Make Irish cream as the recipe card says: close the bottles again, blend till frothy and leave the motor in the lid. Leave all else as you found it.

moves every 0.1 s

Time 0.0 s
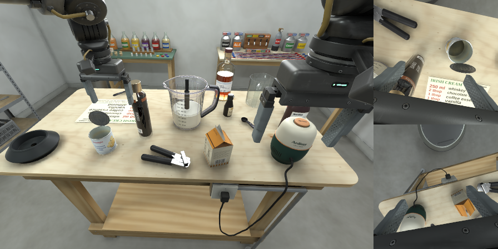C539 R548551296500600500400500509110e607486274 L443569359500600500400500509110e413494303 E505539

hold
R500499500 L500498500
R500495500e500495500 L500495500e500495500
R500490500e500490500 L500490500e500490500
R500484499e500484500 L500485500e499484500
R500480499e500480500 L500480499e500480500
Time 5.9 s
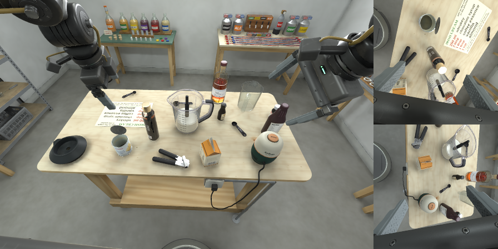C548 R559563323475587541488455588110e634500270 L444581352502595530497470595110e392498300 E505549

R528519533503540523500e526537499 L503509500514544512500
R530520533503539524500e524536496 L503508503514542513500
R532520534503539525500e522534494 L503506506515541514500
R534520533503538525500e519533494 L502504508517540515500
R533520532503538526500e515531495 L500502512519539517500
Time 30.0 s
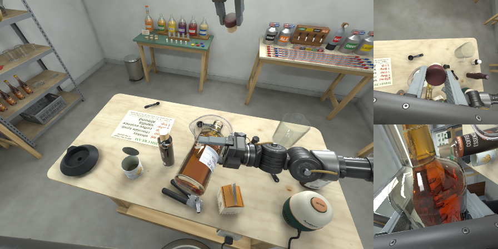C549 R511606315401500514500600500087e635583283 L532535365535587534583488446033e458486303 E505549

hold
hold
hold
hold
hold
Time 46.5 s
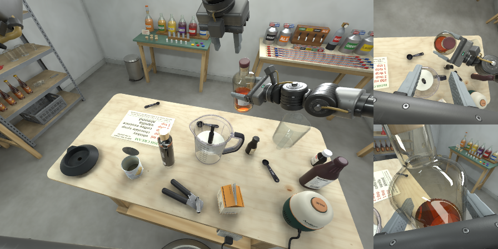C549 R561604391448535578572469562087e634555292 L533552366535587535583488446051e453493310 E505549

R554534510497535515500e505534491
R550537508497534515500e499536495 L498498497
R546540508497534515500e491538502
R536542509498531514500e484536507
R522540508498524511500e479534511
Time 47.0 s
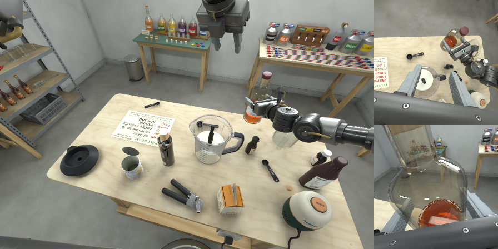C549 R586625397492531595599495510087e632573290 L533552366535587535583488446051e454493310 E505549

R511536505498516507500e480528510
R503531501499508503500e484522506
R499523498e488518504
R498517497e492512502
R499509497e495507503
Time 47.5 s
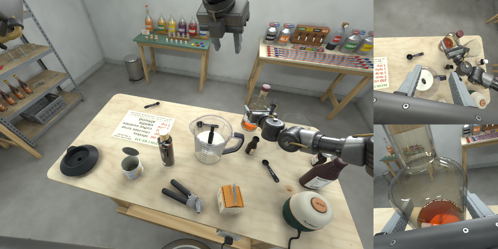C549 R589641399505532595600501495087e625584292 L533552366535587535583488446051e454493310 E505549

R498504498e497504502
R499503499501500499523e497503501
R499501499
hold
hold
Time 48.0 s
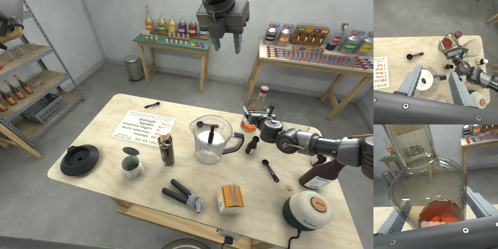C548 R589642399505531595600500495104e624585294 L533552366535587535583488446051e454494310 E505549

hold
hold
hold
hold
hold
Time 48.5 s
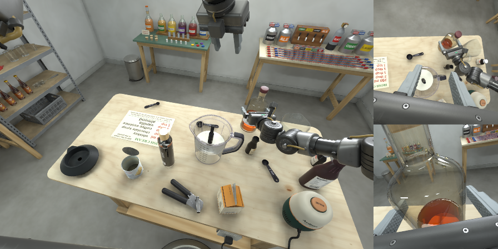C548 R589643399505531595600500495110e624585293 L533552366535587535583488446051e454494310 E505549

hold
L500500501
R501500501 L501500502
hold
L500500500
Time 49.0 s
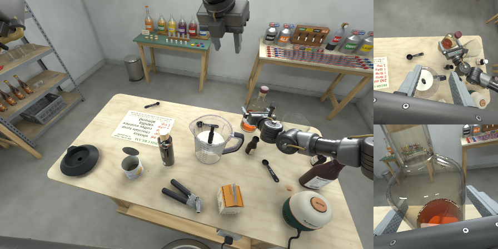C548 R589643399505531595600500495110e624585293 L533552366535587535583488446051e454494310 E505549

hold
hold
R499497492
R499494483
R499489468
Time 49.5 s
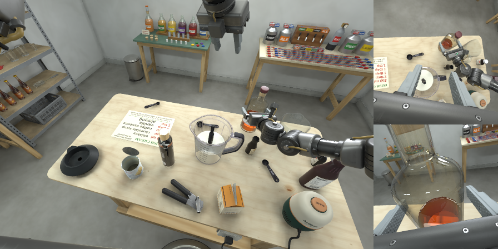C549 R589642396505531595600500495110e626585292 L533553366535587535583488446051e454494310 E505549

R499484457500499500500
R502477450499496498500
R508471451497492496492e538472469
R524467463494487493500e543455463
R538468475490482490500
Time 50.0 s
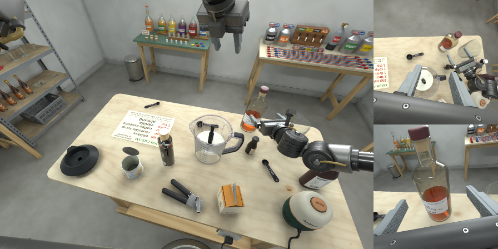C548 R592630374497535594600495505109e643573278 L533552366535587535583488446051e454494310 E505549

R548477476483479488500
R550489468476479487492
R548497455471483488500
R542498445469489489492
R535495438468495490500e507468478
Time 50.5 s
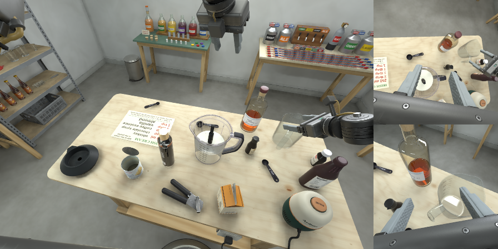C548 R615623355481570569590485540086e656551257 L533552366535587535583488446051e454494310 E505549

R530489436468500491492
R527483435468504492500
R525478436468508493492
R523475441468511494500
R520474447470514495492e491470513
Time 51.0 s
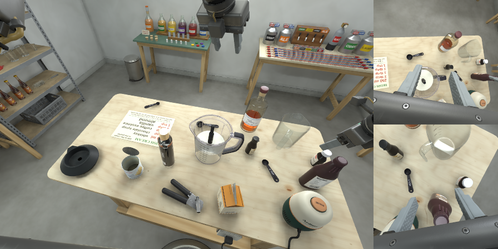C548 R629615324494597524592496539070e657538253 L533552366535587535583488446051e454494310 E505549

R513482463476513496500e489470516
R507492480484509497496e490477515
R503498492491505498500e492487513
hold
hold
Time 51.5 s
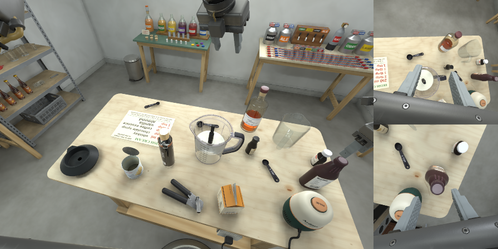C549 R632610313500600500596500526058e654529258 L533552366535587535583488446051e454494310 E505549

hold
hold
R500505499
R501512499
R502522499
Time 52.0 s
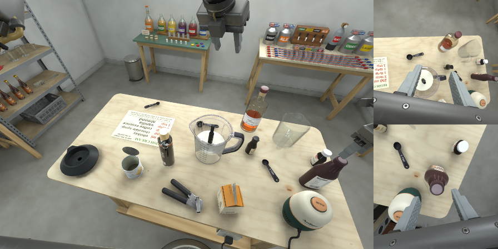C548 R633613313500600500596500527058e654530258 L533552366535587535583488446051e454494310 E505549

R503528499
R502528498
R501522499
R500514500
R499508500
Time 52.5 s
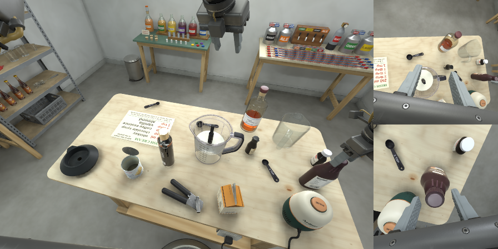C548 R633624313500600500596500526058e654536260 L533552366535587535583488446051e454494310 E505549

hold
hold
R500500500
R500500500500500500492
hold
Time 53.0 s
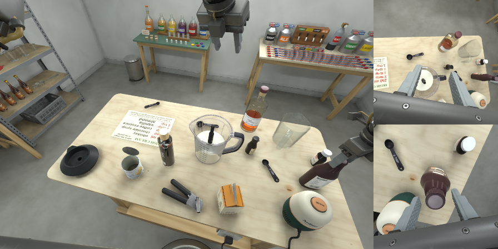C548 R633625313500600500596500526058e654536260 L533552366535587535583488446051e454494310 E505549

hold
hold
R500500500500500500492
hold
R500500499500500500492
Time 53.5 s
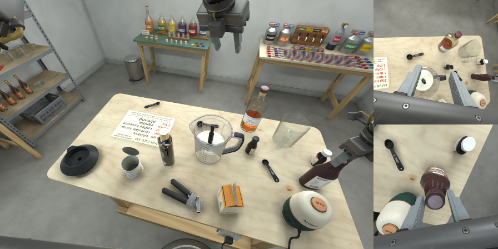C548 R634625313500600500596500526042e654536260 L533552366535587535583488446051e454494310 E505549

hold
R500500500500500500492
hold
hold
hold
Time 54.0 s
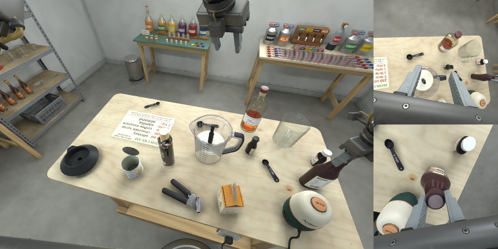C548 R634626313500600500596500526032e654536260 L533552366535587535583488446051e454494310 E505549

R500500500500500500492
hold
hold
R500494500 L500506493500506500500
R499487500500501500500 L500513485500513499504e480502506
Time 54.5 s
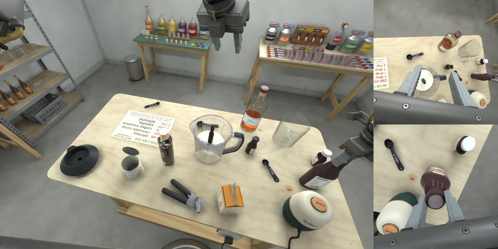C548 R633625313500600500596500526032e654536260 L533553365536587534582488444051e453494311 E505549

R493477502500506500500 L498523473501524496500e463509513
R483471504500512500500 L496530463503533492512e450519518
R465471509500521500500 L495534456505536487500
R448475512500530500500e483481527 L495535454506536482508
R439479513500535500500e476473533 L495536453507531477500
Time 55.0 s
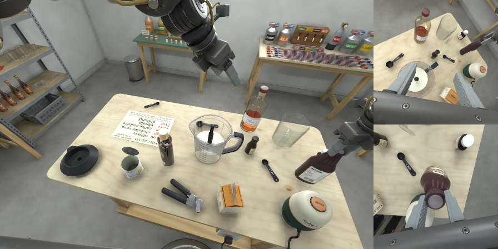C548 R622614316500600500600500499032e650530266 L533568347562578514540484410071e429505320 E505549

R438479512500539500500e472471534 L495538451509526474508
R440477508500542500500e470474532 L494538449510518472500
R439475504500545500500e469477531 L493537448511511471506
R440473499500548501500e466469525 L492537449511503473500
R441472495500549501500e464467521 L491536452510497476500
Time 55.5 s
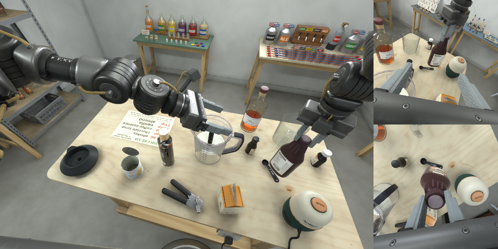C549 R591603319500600500572500431032e635516281 L530587322592540504508493401085e405543325 E505549

R442470492500551500500e465470518 L492537454509490480500
R443470489500553500500e464475517 L495537460507486485500e496611478
R445470487500553501500e464475513 L502529474505486491500e508592476
R446471485500552501500e463475511 L508519487503489496500e514568479
R447472485500550501500e461476510 L508509495
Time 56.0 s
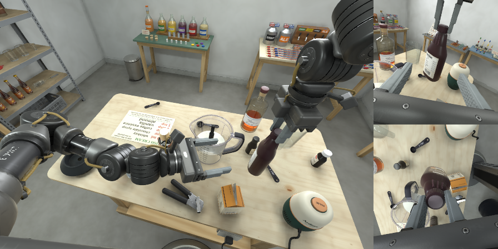C548 R562588314500600500490500400032e617502289 L529602306595517526526501403085e404590316 E505549

R449474487500546501500e461478508 L504503498500498499500
R459480492500535501500e469484506
R473487496499522500500e479490504
R488493499500511500500 L500500500
hold
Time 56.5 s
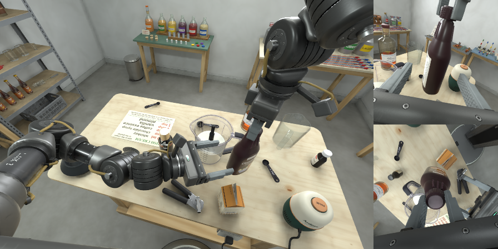C549 R545580310500600500442500419032e603494292 L530603306595516528528500404085e406594315 E505549

hold
hold
R499498499
hold
L501500500
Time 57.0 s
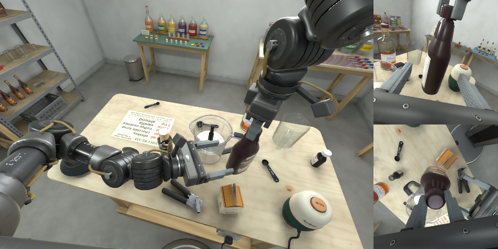C549 R545580310500600500441500419032e603494292 L530603306595516527528500404085e405594315 E505549

L507501501
L518502504
L528504507
L534505509
L534505509
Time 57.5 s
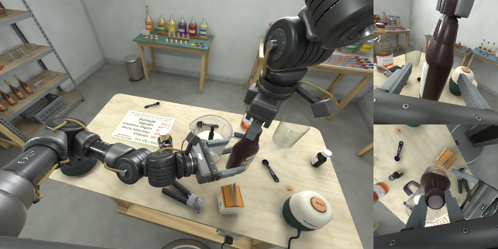C549 R545580310500600500441500419032e602494292 L540605309595516527528500404085e415595318 E505549

L529504508e530497509
L524503507
L517502505
L511501503
L506501501
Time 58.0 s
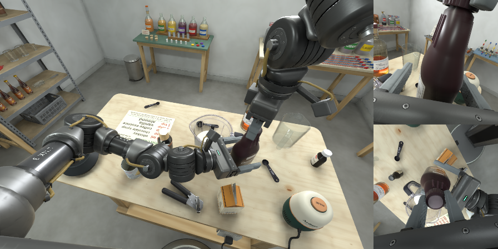C549 R545580310500600500441500419032e602494292 L551606312595516527528500404085e426594321 E505549

hold
hold
hold
L500500500500500500495
hold
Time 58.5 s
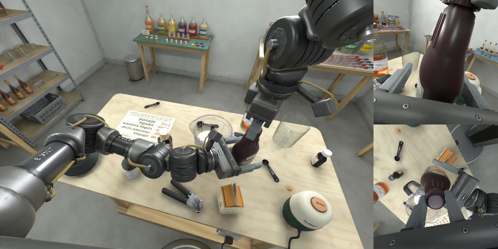C549 R545580310500600500441500419032e603494292 L552606312595516527528500404083e427594321 E505549

L500499500500500500495
L499499499500500500495
L499499499500500500495
L500500499500500500495
L500500500500500500495
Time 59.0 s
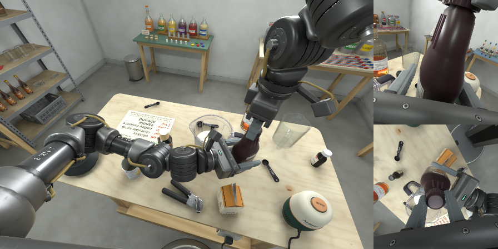C549 R545580310500600500441500419032e603494292 L552606312595516527528500404070e427594321 E505549

L500500500500500500495
L500500500500500500495
L500500499500500500495
L500500499500500500495
L499499499501500500495
